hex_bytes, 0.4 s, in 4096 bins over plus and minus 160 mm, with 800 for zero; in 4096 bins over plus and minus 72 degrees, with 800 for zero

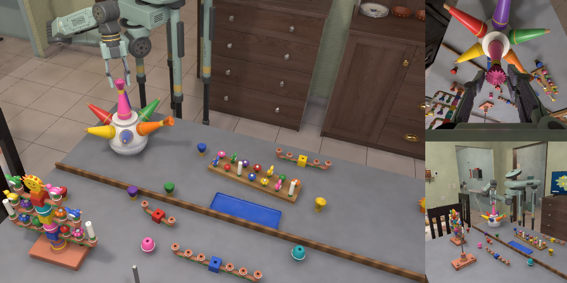R -319 764 1187, 10 96 -24, 93 -1 36, 45. Base. Camera 1085, 2 66 75, 100 -3 0

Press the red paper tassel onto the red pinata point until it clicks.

7FB7DC5B47F27F194C8F6800800800
